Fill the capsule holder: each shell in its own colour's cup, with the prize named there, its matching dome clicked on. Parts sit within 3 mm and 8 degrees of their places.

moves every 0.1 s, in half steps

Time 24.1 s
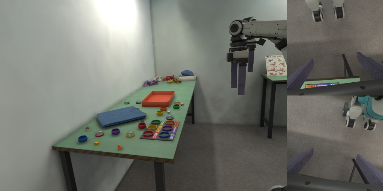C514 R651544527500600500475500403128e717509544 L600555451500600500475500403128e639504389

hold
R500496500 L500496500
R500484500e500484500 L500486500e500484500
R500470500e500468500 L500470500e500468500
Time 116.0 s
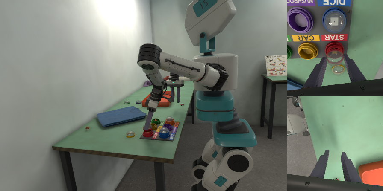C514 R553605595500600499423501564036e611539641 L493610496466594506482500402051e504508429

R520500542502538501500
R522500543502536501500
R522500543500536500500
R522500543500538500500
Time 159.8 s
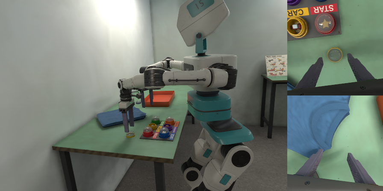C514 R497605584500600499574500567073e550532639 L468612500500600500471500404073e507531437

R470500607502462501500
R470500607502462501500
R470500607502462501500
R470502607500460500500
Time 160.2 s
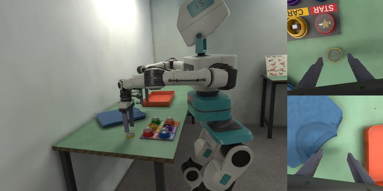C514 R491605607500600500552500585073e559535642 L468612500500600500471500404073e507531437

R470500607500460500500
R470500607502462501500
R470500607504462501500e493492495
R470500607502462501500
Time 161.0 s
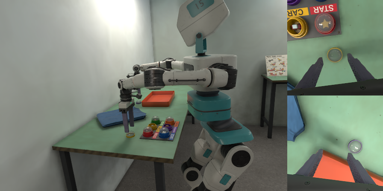C514 R480605658501600499493501600073e552534640 L468612500500600500471500404073e507531437

R472524590504468501500
R478530566504474501500 L500500500
R486532540502484501500
R491522516
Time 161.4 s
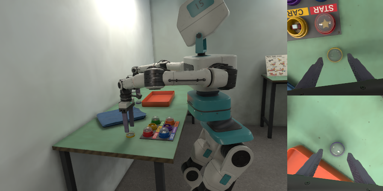C514 R476611673501600499475501597073e539537634 L468612500500600500471500404073e507531437

R494510504
hold
hold
R497516501 L500516500
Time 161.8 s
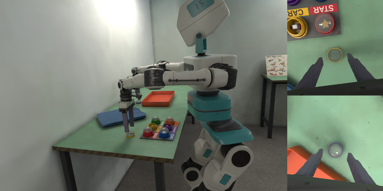C514 R475612673500600500475500597073e538538633 L468612500500600500471500404073e507531437

R497532501 L502532501
R497538501 L499540502
R500536500 L497536501
R498526499 L500526500
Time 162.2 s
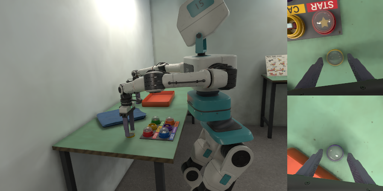C514 R475620673500600500475500597073e537541632 L468620500500600500471500404073e507535438

R498514499 L500514500
hold
hold
hold
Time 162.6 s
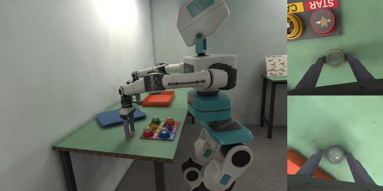C514 R475622673500600500475500597073e536542631 L468622500500600500471500404073e507536438

R500500500502500501471 L500500500500500500471
hold
hold
hold
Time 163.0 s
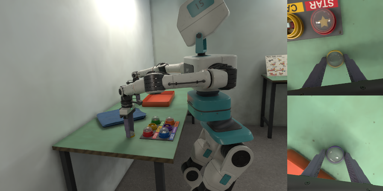C514 R475622673500600501475499597058e537542632 L468621500500600500471500404052e507536438

hold
hold
R500494500 L500496500500500500491
R500480500 L502484501
R503458497500498500490e513472512 L511466504
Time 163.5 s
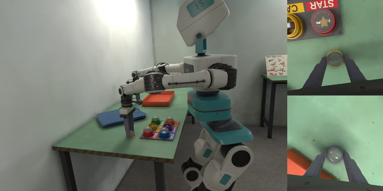C514 R475620673500600501475499597051e537541632 L468620501500600500471500404051e507535438

R506432490498496499500 L527448513
R515426474498492499500 L544444524
R528442451500486500500 L562452533
R540464432500480500500 L577460539
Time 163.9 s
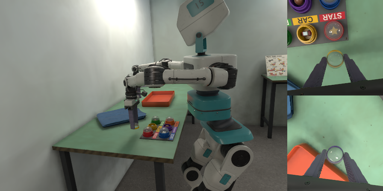C514 R478606667500600501468499595051e548533638 L477609505499600500471500404051e507528437

R546482417498474499500 L587472546
R550496408496472499500 L591490547
R548502407498472499500 L580508543
R543500420498476499500 L562520533
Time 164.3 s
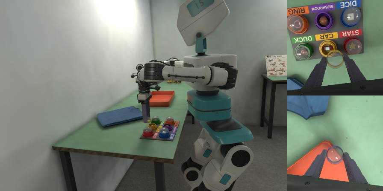C514 R488604648499600501450498587051e563535643 L496606514499600500471500404051e507525441

R529500443496482499500 L538526519
R518502466497490497500 L516522509501500498500
R508502486499496497500 L504512501
L500504500
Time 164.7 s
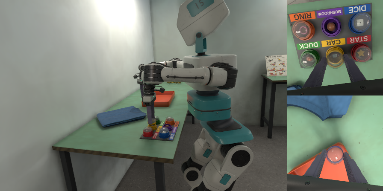C514 R492603640500600500443500582051e567536644 L502611517500600500471500404051e507527443

hold
hold
L500506500
L500512500
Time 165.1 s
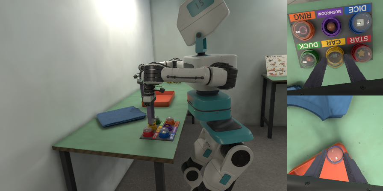C514 R492603640500600500443500582051e567536644 L502611517500600500471500404051e507527443

L500516500
L500514500
L500510500
L500506500
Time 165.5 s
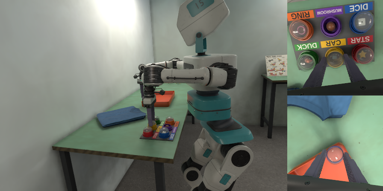C514 R492604640500600500443500582051e567536644 L502614517500600500471500404051e507529444

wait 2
L500500500
hold
L500500500500500500510
L500500500500500500509
hold
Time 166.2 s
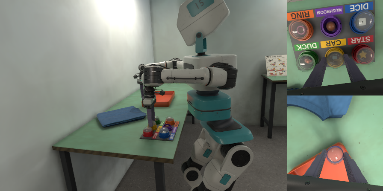C514 R492604640500600500443500582051e567536644 L502614517500600500471500404056e507529444

hold
L500498500
L500482500e503484499
L500464500e504472500
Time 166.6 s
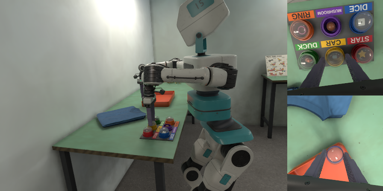C514 R492604640500600500443500582051e567536644 L502612517500600500471500404060e507528444

L500462500e504476495
L502470501500500500460
L500486500500500500460
L500500500500500500460
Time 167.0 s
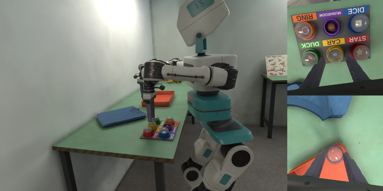C514 R492603640500600500443500582051e567536644 L502607517500600500471500404052e508524443

L500506500
L500510500500500500474
L500512500
L500512500
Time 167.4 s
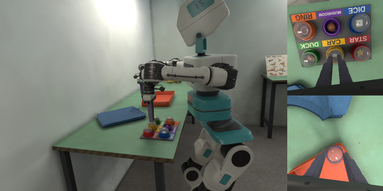C514 R492603640500600500443500582051e567536644 L502609517500600500471500404015e507525443

hold
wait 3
L500514500
L500522500
L500530500
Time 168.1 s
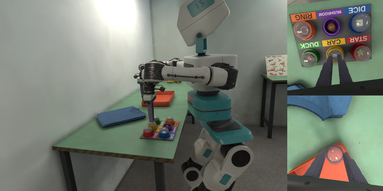C514 R492603640500600500443500582051e567536644 L502609517499600500471500404015e507525443

L501534498
L501538498
L501538498
hold
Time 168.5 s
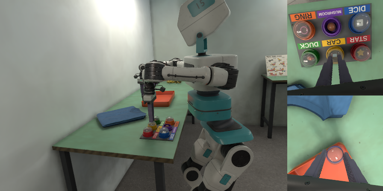C514 R492603640500600500443500582051e567536644 L502609517499600500471500404015e507525444

hold
R501502487500496500500 L501516498
R506502468500490500500 L501496498
R515500441500480500500 L500480500
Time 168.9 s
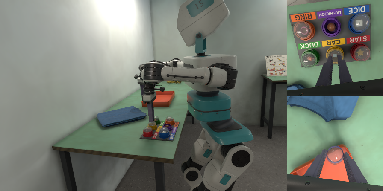C514 R493604635500600501439499579051e568536644 L502608517500600500471500404015e507525444

R522498418498470499500 L500470500
R526498403498466499500 L500476494
R529500395498464499500 L500486483
R530502392500462500500 L501494464
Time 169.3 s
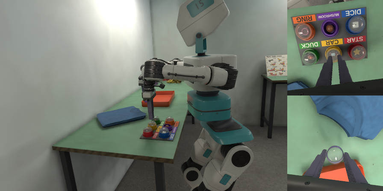C514 R498603614499600501420499560051e568536644 L502604514500600500471500404015e508523441

R530502392498462499500e473486493 L504498446e506498474
R530500393499464497500 L504502426e516494429
R528498393498464499500 L503500411
R530502392498462499500 L506500403
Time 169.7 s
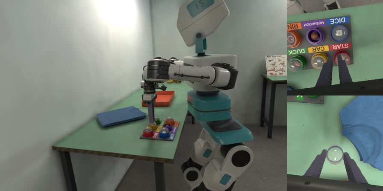C514 R504603590499600501406499535051e560533643 L502604497500600501471500404015e511522426

R530502393498464499500 L507500402
R530500393498464499500 L506502399
R530500392498462499500e419472455 L506502399
R528500393498462499500 L507500402e558498420
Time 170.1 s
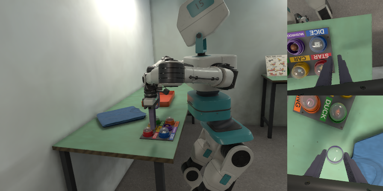C514 R510604566500600501400500508051e543529636 L503604475500600501471501404015e520523405

R528500393498464499500 L505500401
R530500393498464499500 L506500403
R530500393500464500500 L506500405
R530500393498464499500 L504500420
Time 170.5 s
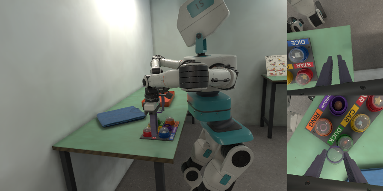C514 R516604543500600501402500480051e523524619 L503604454500600501471501404015e535525389

R530500393498462499500e431484393 L504500437
R530502393498462499500 L504500458
R527506395498464499500 L502502473
R526518403498466499500 L501502487
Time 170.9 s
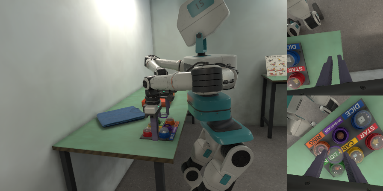C514 R522605519500600501411501454051e509522595 L504604446500600500471500404015e543526382

R523526416497470501500
R516530444497480501500
R507528473
R501516492498498499500
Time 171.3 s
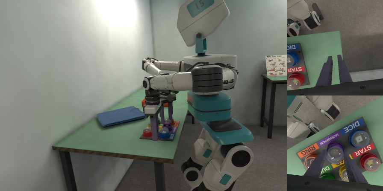C514 R524611509500600500418500443051e504526580 L504604446500600500471500404015e543527382

hold
R500500500
hold
hold
R500506500
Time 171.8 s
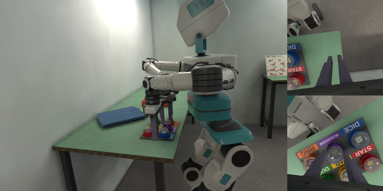C514 R524611509500600500418500443051e504527580 L504604446500600500471500404015e543527382

R501512498
R501516498
R500514500
R499510502
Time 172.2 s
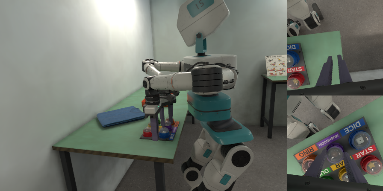C514 R524614509500600500418500443051e504528579 L504604446500600500471500404015e543527382

R500508500
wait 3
R500500500500500500510
R500500500500500500509
hold
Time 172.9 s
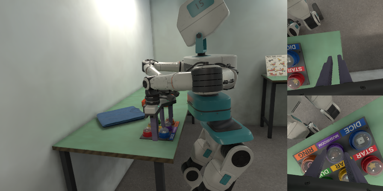C514 R524615509500600500418500443051e504529579 L504604446500600500471500404015e543527382

hold
hold
hold
R500490500
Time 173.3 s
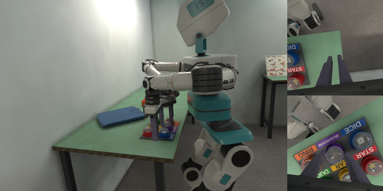C514 R524614509500600500418500443060e504529579 L504604446500600500471500404015e543527382

R499470502
R499462502
R499466502
R500480500502500501460
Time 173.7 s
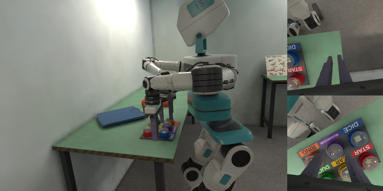C514 R524607509500600500418500443060e504525580 L504604446500600500471500404015e543527382

R500494500502500501460
R498502499500500500460
R500506500
R500510500500500500466
